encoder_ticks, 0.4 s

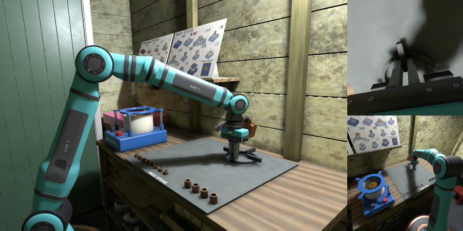R joints 23 17 95 0 68 -23, 746 -285 40, -1 0 -100, 0 100 0, 12. Camera 25 -885 391, 56 81 -18, 82 -58 -4
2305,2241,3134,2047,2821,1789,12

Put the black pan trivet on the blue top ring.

2297,2204,3109,2049,2879,1796,0
